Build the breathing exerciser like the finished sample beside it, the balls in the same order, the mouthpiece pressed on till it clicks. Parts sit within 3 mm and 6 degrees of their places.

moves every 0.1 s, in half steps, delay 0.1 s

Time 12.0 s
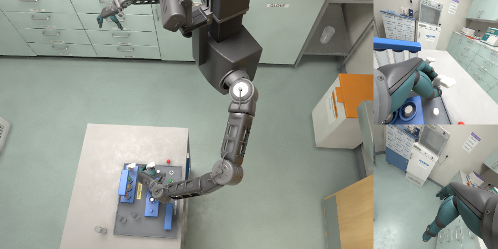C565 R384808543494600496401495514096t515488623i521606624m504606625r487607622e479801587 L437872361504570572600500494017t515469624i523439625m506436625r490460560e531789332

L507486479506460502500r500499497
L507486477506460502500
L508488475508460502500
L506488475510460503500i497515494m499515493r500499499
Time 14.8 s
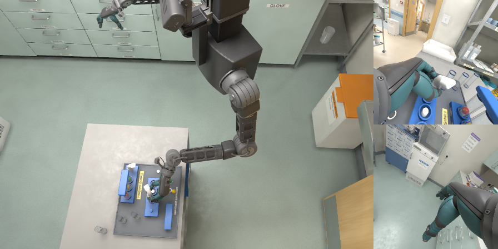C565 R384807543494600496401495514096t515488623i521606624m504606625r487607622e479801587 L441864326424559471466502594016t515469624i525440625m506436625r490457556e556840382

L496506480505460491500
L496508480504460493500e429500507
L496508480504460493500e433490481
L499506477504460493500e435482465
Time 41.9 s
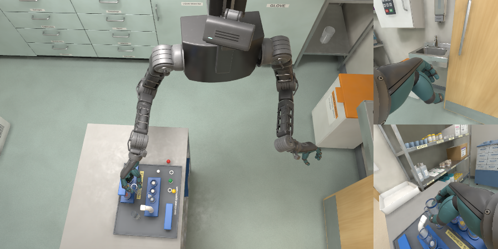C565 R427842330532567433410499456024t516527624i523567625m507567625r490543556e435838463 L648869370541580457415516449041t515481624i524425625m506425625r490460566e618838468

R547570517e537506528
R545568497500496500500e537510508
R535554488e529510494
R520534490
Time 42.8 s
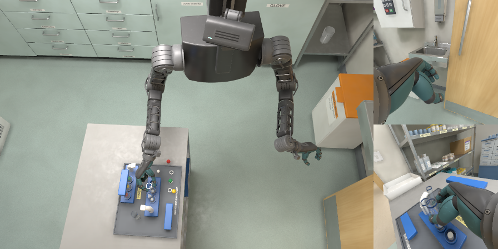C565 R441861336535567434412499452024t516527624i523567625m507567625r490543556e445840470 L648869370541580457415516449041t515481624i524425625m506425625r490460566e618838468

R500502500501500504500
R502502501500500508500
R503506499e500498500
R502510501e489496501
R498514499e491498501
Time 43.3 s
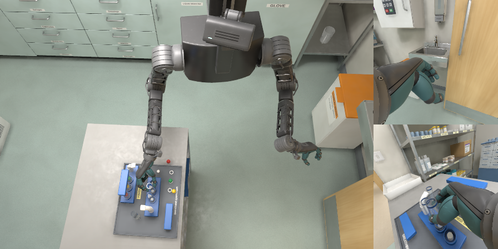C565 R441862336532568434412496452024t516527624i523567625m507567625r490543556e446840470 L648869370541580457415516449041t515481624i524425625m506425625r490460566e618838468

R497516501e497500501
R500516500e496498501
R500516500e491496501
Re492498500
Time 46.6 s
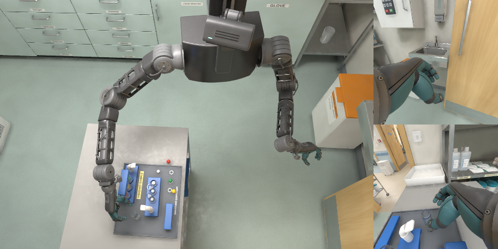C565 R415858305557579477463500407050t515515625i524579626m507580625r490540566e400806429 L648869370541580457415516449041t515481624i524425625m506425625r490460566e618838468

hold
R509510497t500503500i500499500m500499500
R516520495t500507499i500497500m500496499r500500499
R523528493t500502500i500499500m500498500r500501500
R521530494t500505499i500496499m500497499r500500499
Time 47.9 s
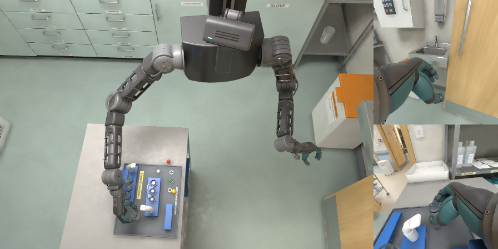C565 R422868303557579476463499407028t516526624i524569625m507569625r490540566e406812426 L648869370541580457415516449041t515481624i524425625m506425625r490460566e618838468

Rt500499500i500495500m500496500
Rt500502500i500499500m499500500
R500498500t501507498i500498499m500499499r500500498
R500484500t501513497i499497499m500498499r500500497
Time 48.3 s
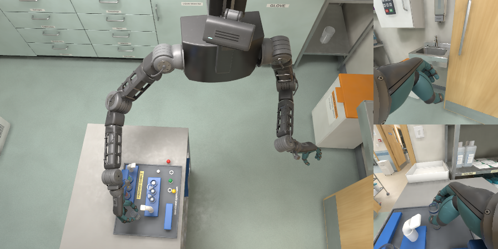C565 R422867303557579477463499407026t515525625i524566626m506567625r490540566e406812426 L648869370541580457415516449041t515481624i524425625m506425625r490460566e618838468

R500464500500504500500i499495499m500496499r500500497
R496438501500512500500i499494499m500494499r500500497
R491418501502520501500i499493498m500494498r500500497
R489408507502524501500r500500497
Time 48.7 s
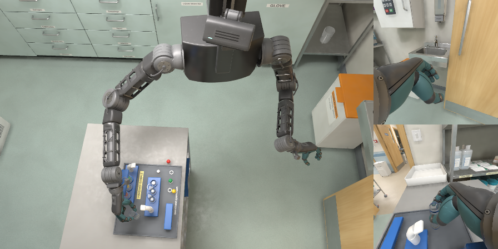C565 R422858303555579474457499409024t515528624i524566626m506568625r490540562e403809428 L648869370541580457415516449041t515481624i524425625m506425625r490460566e618838468

R491410516502524501500r500500497
R493424529500524500500
R497442543500522500500t501511497i499495499r500501497
R506466561502520501500
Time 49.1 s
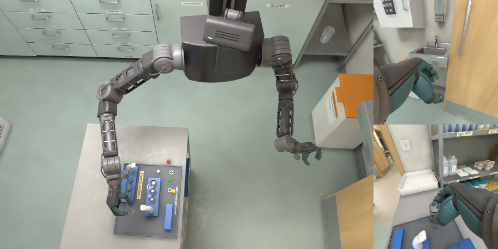C565 R420843306550580466444499417024t515527624i524566625m507567625r490540559e396802433 L648869370541580457415516449041t515481624i524425625m506425625r490460566e618838468

R514482576503520499500e484488566
R524500589501520498500r500501499
R530514599500520500500
R533528602502520501500
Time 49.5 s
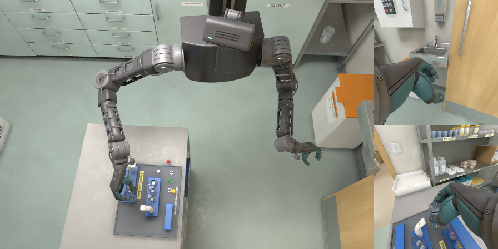C565 R422838321544580459432500427024t515528624i523566625m507567625r490542557e393800447 L648869370541580457415516449041t515481624i524425625m506425625r490460566e618838468

R535538597502522501500
R539546583502524501500
R544552566502524501500e550554553
R552554541502522501500
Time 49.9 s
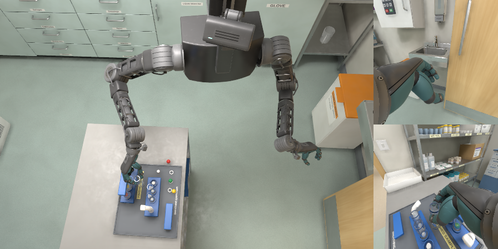C565 R428845340536580453421499439024t515528624i523566625m507567625r490542556e400810465 L648869370541580457415516449041t515481624i524425625m506425625r490460566e618838468

R559552519500520500500
R556540503500514500500
R543530497502508501500
R522516496501504503500
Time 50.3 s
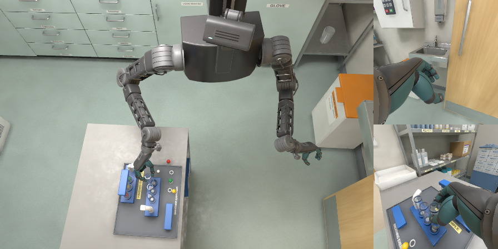C565 R440856346528581448413499451024t515528624i523566625m507567625r490542556e411822468 L648869370541580457415517449041t515481624i524425625m506425625r490460566e618838468

R507506498500502500500
R500500500
hold
Rt500510498r500501499
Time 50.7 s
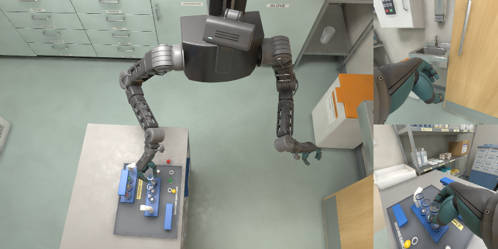C565 R442857346528581448412499452024t515528624i523566625m507567625r490542556e414825467 L648869370541580457415516449041t515481624i524425625m506425625r490460566e618838468

hold
hold
R501502498501500504500
R501504498502500507500e497500489
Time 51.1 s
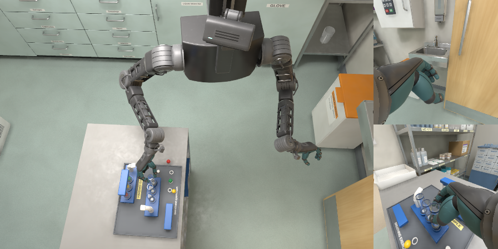C565 R442857346528581448412499452024t515527624i523566625m507567625r490543555e414825467 L648869370541580457415516449041t515481624i524425625m506425625r490460566e618838468

R501506498503500505500
R501508498501500503500
R500512500
R500516500
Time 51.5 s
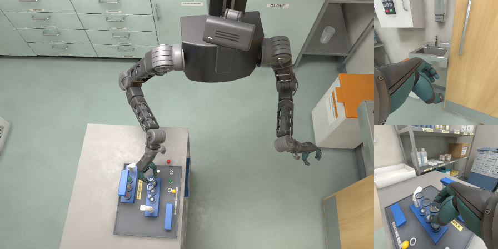C565 R442859345525583449412497452024t515527624i523566625m507567625r490543555e414825465 L648869370541580457415516449041t515481624i524425625m506425625r490460566e618838468

R500518500
R500516500
hold
hold
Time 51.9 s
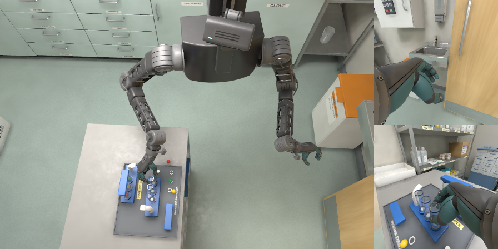C565 R442862345525583449412497452024t515527624i523566625m507567625r490543555e415826466 L648869370541580457415516449041t515481624i524425625m506425625r490460566e618838468

R500500500
hold
Rt501508498i500496499m500496499
R500502500t500503500i500499500m500499500
Rt500499500i500501500m500501500
R500504500t500497500i500503500m500503500
R499500502t500495500i500505500m500505500
R496486505t500490500i500509500m500509500r500498504
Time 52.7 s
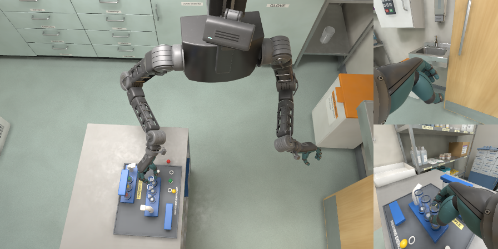C565 R441862345525582449412497452028t515526624i524568625m507569625r490543555e415826466 L648869370541580457415516449041t515481624i524425625m506425625r490460566e618838468

R493472510t500493500m500506500r500497506
R489466515r500498508e482480511
R487468523i500501500e480478517
R485480535498502499500r500500504e487478534
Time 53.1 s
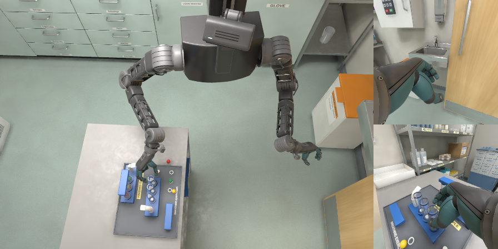C565 R440858347525582449412497452044t515517624i524576626m507576625r490540562e413824467 L648869370541580457415516449041t515481624i524425625m506425625r490460566e618838468

R489498549499504497500e498482552
R502518566497508497500e518486571
R520536576495508496500r500500501e536492580
R538550581495508496500e550496583
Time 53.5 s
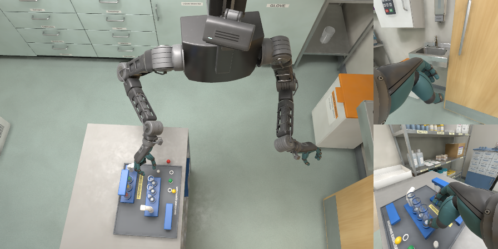C565 R438856355524582448411497454044t515517624i524576626m507576625r490540565e412820478 L648870370541580457415516449041t515481624i524425625m506425625r490460566e618838468

R545558577497508497500e556500574
R540550561496506499500e547500557
R529536541e532498537
R515518519e516498517
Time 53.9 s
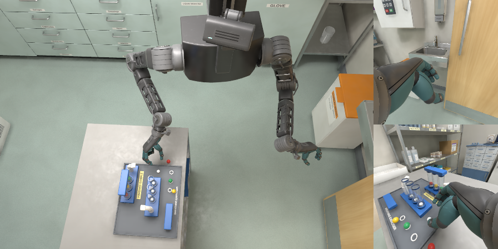C565 R445866371523580444409498460044t515517624i524576626m507576625r490540566e423819493 L648869370541580457415516449041t515481624i524425625m506425625r490460566e618838468

hold
R500502500
hold
hold
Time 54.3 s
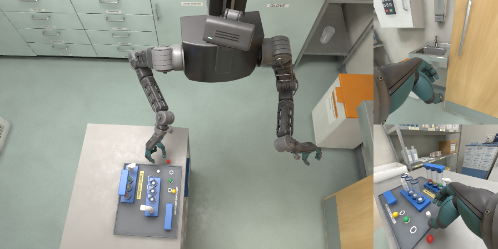C565 R448870375523579443408497460044t515517624i524576626m507576625r490540566e425819495 L648869370541580457415516449041t515481624i524425625m506425625r490460566e618838468

hold
Rt500499500i500502500m500499500
Rt500493501i498509501m499491497
Rt500483501i495519501m498475480
Rt500476499i494524499m499469459
Rt501479498i494519497m501480461
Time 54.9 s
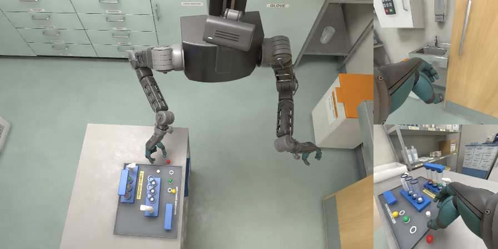C565 R448870375523579443408497460051t515509626i522587627m505563618r490540566e425819495 L648869370541580457415516449041t515481624i524425625m506425625r490460566e618838468

Rm501493476
Rt500495499m501500489
Rm500500494
hold
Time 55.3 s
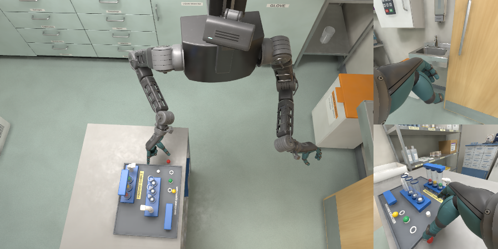C565 R448870375523579443408497460071t515489623i516606624m506543578r490540566e425819495 L648869370541580457415516449041t515481624i524425625m506425625r490460566e618838468

R504502495t500511501i499489501
R512508483499502497500
R523516465499504497500t500514501i500486501
R535522448498506499500t500512500i500487500e536552453
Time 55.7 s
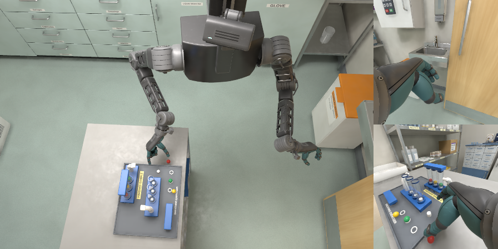C565 R449870373523579443408498460057t515497624i515596625m506543575r490540566e426821494 L648870370541580457415516449041t515481624i524425625m506425625r490460566e618838468

R542524440496506499500t500512500i500487500e541556442
R545524437497506497500t500512500i500488500e546552441
R540524445497504497500t500511500i500495500e541542448
R527518460498502499500t500503500i500495500
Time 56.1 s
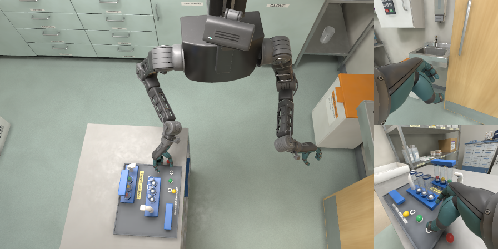C565 R457875362521577440407498465035t515512625i515580625m506543575r490540566e434832483 L648869370541580457415516449041t515481624i524425625m506425625r490460566e618838468

R513512477t500502500i500496500
R505506491t500502500
Rt500504500i500496500m500500499r500500499
Rt500502500i500499500r500499500
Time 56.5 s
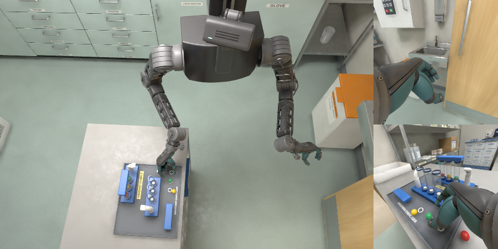C565 R461878356521577440406498465027t515517625i515575625m506543575r490540566e439836477 L648869370541580457415516449041t515481624i524425625m506425625r490460566e618838468

Rr500500501
Rm500500501r500500501
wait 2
R500514492t500503500i500497500r500500499
R503530482500502500500t500508499i500493499m500500498r500500498
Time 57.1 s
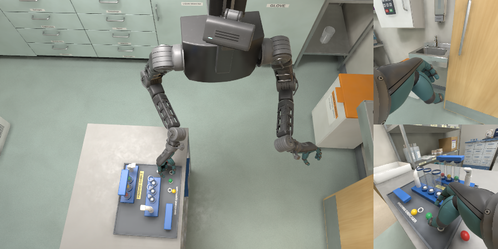C565 R461878356521577440406498465024t515519625i515574625m506543574r490540567e439836478 L648869370541580457415516449041t515481624i524425625m506425625r490460566e618838468

R508540473t500503500i500498500m500501500r500500499
R510542474t500506499i500494499m500500499r500500499
R508530482t500503500i500497500m500500501r500500501
R503516490t500504500m500500501
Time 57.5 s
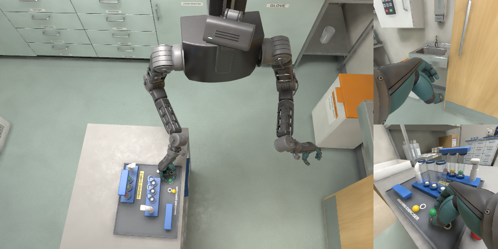C565 R462886351521577439406499466015t515526624i515568625m506543573r490540565e442838473 L648869370541580457415516449041t515481624i524425625m506425625r490460566e618838468

Ri500498501
Rt500503500i500497500
Rt500504500i500496500
R500500500t500504500i500495500
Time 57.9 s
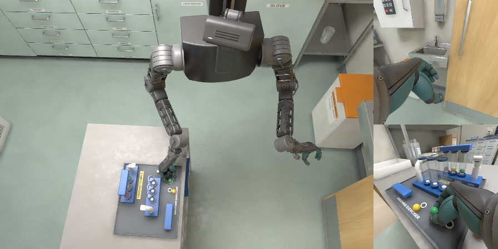C565 R462887350521577439406499466010t515529624i516566625m506543574r490540566e443839472 L648869370541580457415516449041t515481624i524425625m506425625r490460566e618838468

Rt500499500
Rt500503499i500497499
R500498500t501508498i501494498m500500497r500500498
R500482500t501513497i501491497r500500497e488496498
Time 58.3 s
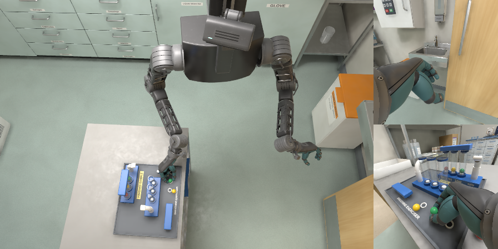C565 R462887350521577439406499466009t515529624i515563625m506543574r490540566e443839472 L648869370541580457415516449041t515481624i524425625m506425625r490460566e618838468

R500460500498498499500m500500497r500500497
R498430499496494499500t500512497i501489497m500500497r500500497
R499406497497490497500m500500497r500500497
R495392494497488497500m500500497r500500497e461488498
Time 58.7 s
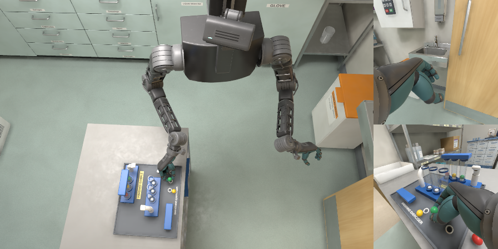C565 R462877350523576439407499464007t515531624i515563625m506544570r490540562e440838473 L648869370541580457415516449041t515481624i524425625m506425625r490460566e618838468

R490390484495488496500t501511497m500500497r500500497e454486488
R478400470492486498500e450486474
R466414456492486498500m500500497r500501498e449486463
R450436440495486496500e445482454
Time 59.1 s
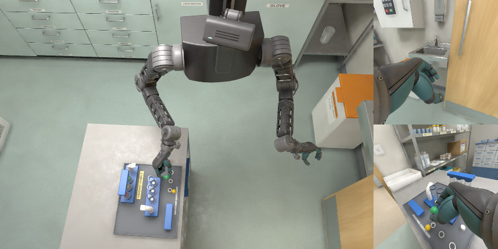C565 R460855346530573438411499455007t515532624i515563625m506544567r490540558e432835470 L648870370541580457415516449041t515481624i524425625m506425625r490460566e618838468

R438458430495486496500m500500497r500501498e444478451
R430488424493484496500e445474454
R427510427492486498500e449472461
R436520444494488498500m500501499r500502499
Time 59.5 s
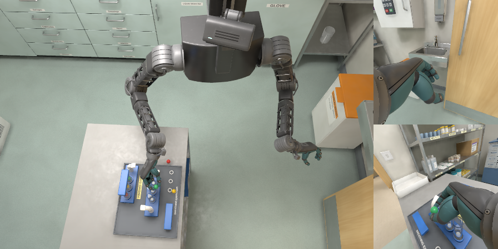C565 R449848333538570439415499447007t515532624i515563625m506544564r490541557e420831460 L648870370541580457415516449041t515481624i524425625m506425625r490460566e618838468

R454520465494492498500
R477516487
hold
R500502500
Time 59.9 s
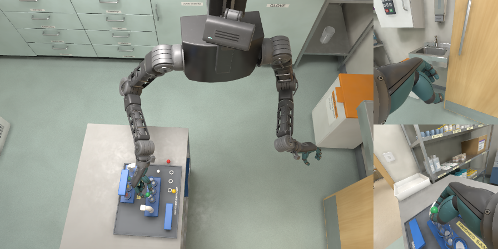C565 R440852324543567439419499442007t515532624i515563625m506545563r490543556e415827456 L648870370541580457415516449041t515481624i524425625m506425625r490460566e618838468

hold
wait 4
R502500501
hold
hold
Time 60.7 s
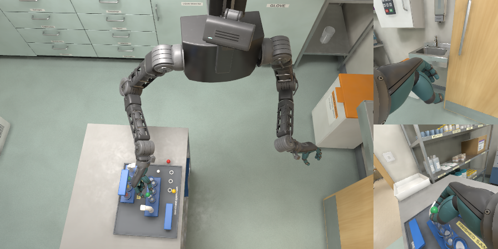C565 R440852324542567439419498442007t515532624i515563625m506545563r490543556e415827456 L648869370541580457415516449041t515481624i524425625m506425625r490460566e618838468

hold
R504510501
R506518502
R506518502
R502512501t501508498i501492498
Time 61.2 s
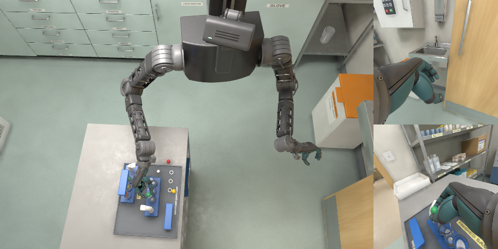C565 R440854325542567439419498442007t515532624i515563625m506545563r490543556e416828457 L648869370541580457415516449041t515481624i524425625m506425625r490460566e618838468

R498508499t500503499i500497499
Rt500499500i500501500
R500502500t500497500i500503500
Rt500495500i500505500
